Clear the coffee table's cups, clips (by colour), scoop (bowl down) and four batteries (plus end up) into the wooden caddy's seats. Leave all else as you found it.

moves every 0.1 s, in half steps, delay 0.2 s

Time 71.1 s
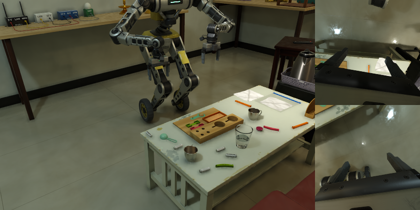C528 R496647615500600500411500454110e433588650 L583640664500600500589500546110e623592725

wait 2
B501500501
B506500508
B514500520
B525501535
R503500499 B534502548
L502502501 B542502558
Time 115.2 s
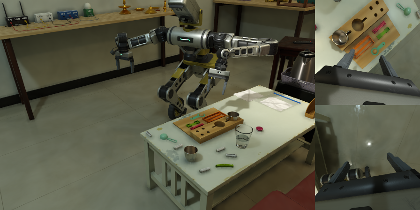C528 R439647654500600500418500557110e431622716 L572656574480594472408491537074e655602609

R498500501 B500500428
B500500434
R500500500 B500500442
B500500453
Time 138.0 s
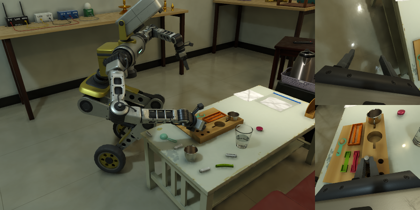C528 R553684532555562556570501429013e452636492 L546655679534594494504492400074e483602740

hold
R500500500500500500510
R500500500500500500508
hold
hold
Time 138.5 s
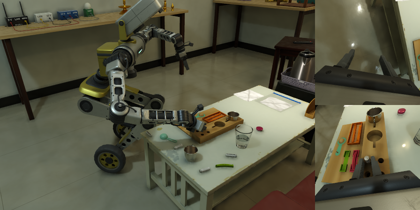C528 R553685532555562556570501429022e452636492 L546655679534594494504492400074e483602740

R500490500
R500472500e500480490
R500452488
R496442466498504502500
R490450437497508507500
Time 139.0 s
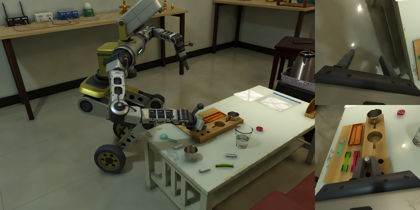C528 R553682532555562556570501429021e452634491 L546656679534594494504492400074e483602740

R486468405493510509500
R483486385493512509511
R482496379493514509500
R480506378491514510500
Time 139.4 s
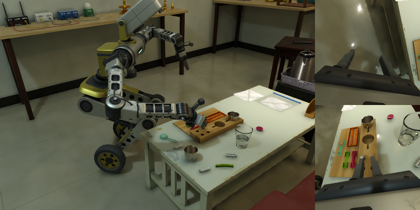C528 R551673519555566551567502425021e449626488 L546655679534594494504492400074e483602740

R482512377491514510500
R482516379493514509500
R482522381493514507500
R483530385491514508500e523506502
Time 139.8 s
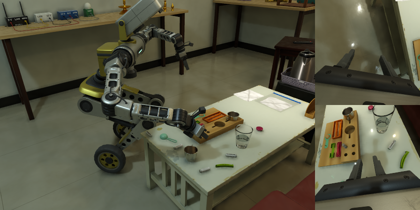C528 R547673493555572542559502419032e447623486 L546655679534594494504492400074e483602740

R484536391491514508500
R488538413493512507500
R491540447497508505500
R496530474
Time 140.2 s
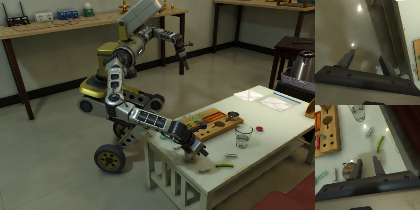C528 R543679469555577532550501413032e452624487 L546656679534594494504492400074e483602740

R498516490498502500500
hold
hold
hold
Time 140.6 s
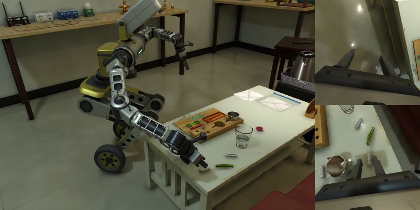C528 R542685461555578529547500412032e456627489 L546655679534594494504492400074e483602740

hold
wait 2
R500508498500508500500
R500518498500514500500
R498528498500516500500
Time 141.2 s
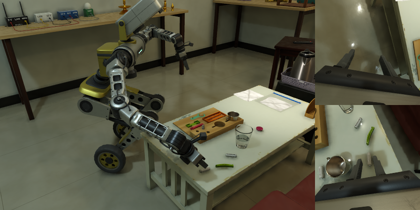C528 R542685461555579529546500411032e456627489 L546655679534594494504492400074e483602740

R498532498500514500500
R500532498500508500500
R500528500
R500516500
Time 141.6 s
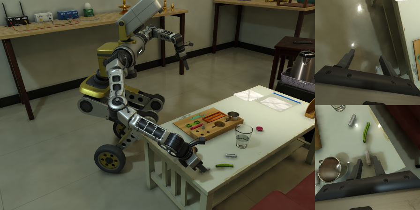C528 R542691461557579523537500407032e453629489 L546655679534594494504492400074e483602740

hold
hold
R500500500500500500476
hold
hold
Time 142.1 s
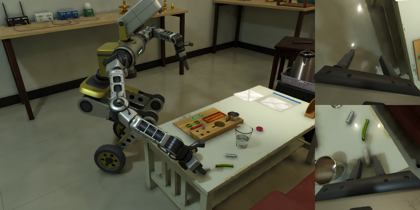C528 R542694461557579523536500407032e454631490 L546655679534594494504492400074e483602740

hold
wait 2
R500480502498498498500
R501460508491492497500
R509446529474470488500
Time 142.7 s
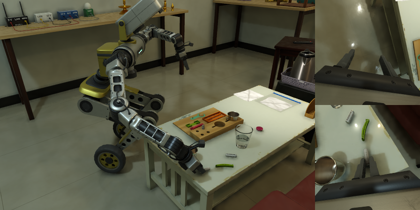C528 R542694461558579523536500407013e454631490 L546655679534594494504492400074e483602740

R515446552458446479500
R517454566447434472500
R518466570442432471500e470468491
R518474572441432473500
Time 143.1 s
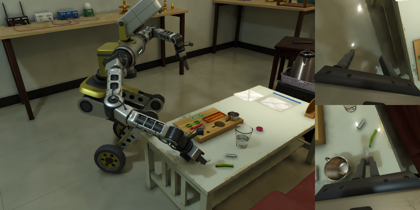C528 R543684467559578521554481418013e448625487 L546655679534594494504492400074e483602740

R518480570437432474500
R518486570437432474500
R518486570437432474500
R518488570435434474500
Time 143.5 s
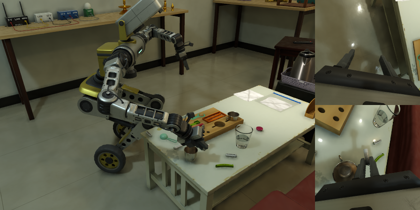C528 R547678482565574518575441470013e443620486 L546655679534594494504492400074e483602740

R518490570433436475500
R518492570433438477500
R518494570431438477500
R518498570429440477500
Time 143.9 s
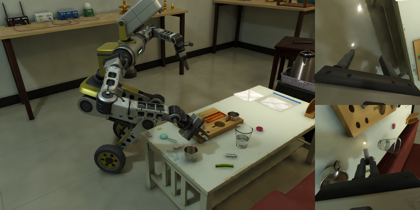C528 R551675497570570516561430538013e442620486 L546655679534594494504492400074e483602740

R518500570429440477500
R519500568430442479500
R517504564432446479500
R513508553444456483500
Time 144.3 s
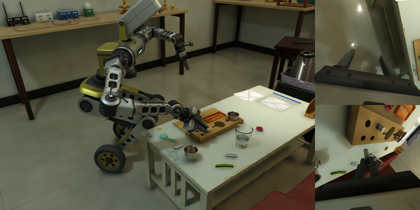C528 R554675510574566514527452583013e445624487 L546655679534594494504492400074e483602740

R508512537460468488500
R505510519477484496500
R503504506
R500500500500500500500
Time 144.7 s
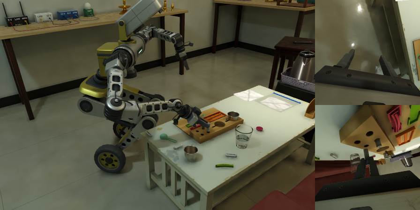C528 R558676523578562512487496599013e449630489 L546655679534594494504492400074e483602740

hold
R500500500
hold
hold
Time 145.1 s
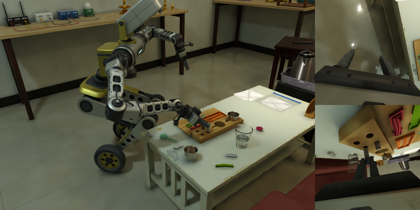C528 R558677524578562512485500599013e450630489 L546655679534594494504492400074e483602740

hold
R500510502500500498500
R503520504498498498500
R500526502
R500528500
R500528500
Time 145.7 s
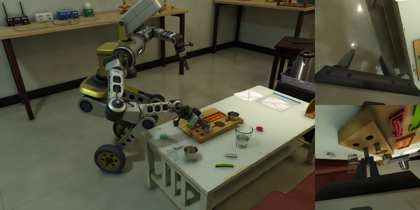C528 R558679524578561512485501599013e450632490 L546655679534594494504492400074e483602740

R500524500
hold
R500504500
hold
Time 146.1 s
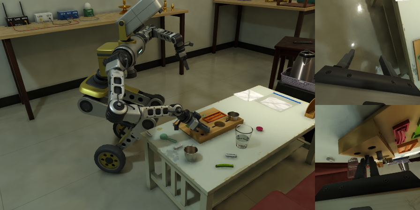C528 R558684524578561512484501599013e450634491 L546655679534594494504492400074e483602740

hold
R500500500500500500510
R500500500500500500508
hold
hold
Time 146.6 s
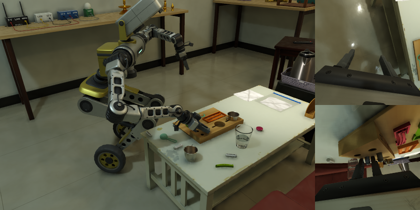C528 R558685524578561512484501599023e450635491 L546655679534594494504492400074e483602740

R500490500
R500470500
R493458495511510504500
R480462489532524511500
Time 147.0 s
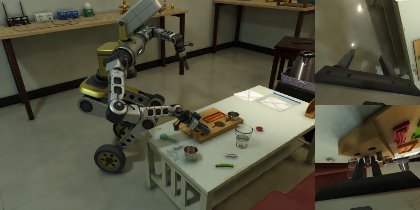C528 R558683524578561512484501599021e450634491 L546655679534594494504492400074e483602740

R467476483552536518500
R458492479563548524500
R453502475567554527511
R451508476570558529500
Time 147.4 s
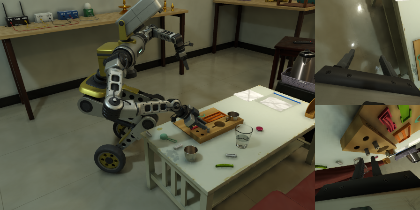C528 R553676522575565514505474596021e447628488 L546655679534594494504492400074e483602740

R451508476568560529500
R451510476566562532500
R451512474562562532500
R451512474560564533500
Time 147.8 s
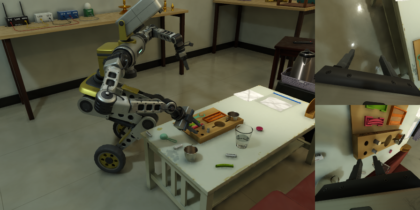C528 R543678516567572518550439561032e441620486 L546655679534594494504492400074e483602740

R451512476558566535500
R451512476557568535500
R451514476555568536500
R451514476553570536500
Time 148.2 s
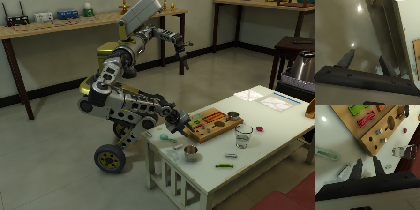C528 R534680512559578521579439509032e436610484 L546655679534594494504492400074e483602740

R451514474549572537500
R451514474547572539500
R458512479540562534500
R467510485531548527500
